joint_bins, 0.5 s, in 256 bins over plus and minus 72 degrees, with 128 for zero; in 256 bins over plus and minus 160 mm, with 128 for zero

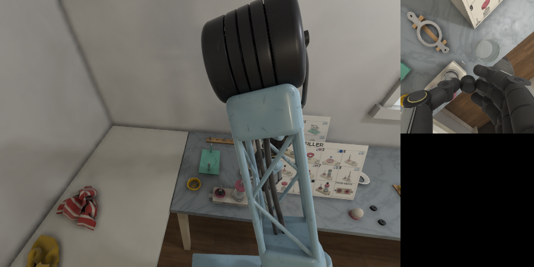R joints -41 28 -55 134 38 37 99, 495 -58 1018, -3 -2 -100, -78 -62 4, 27, tips 0 -24 175, 30 20 177, 0 26 178, -30 19 176. Torso joints 580. Base. Camera 23 206 1737, 73 2 -68, 3 -100 0

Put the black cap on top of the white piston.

116 121 134 125 114 130 158 20 128 128 128 128 127 128 128 127 127 128 127 128 128 128 128 128
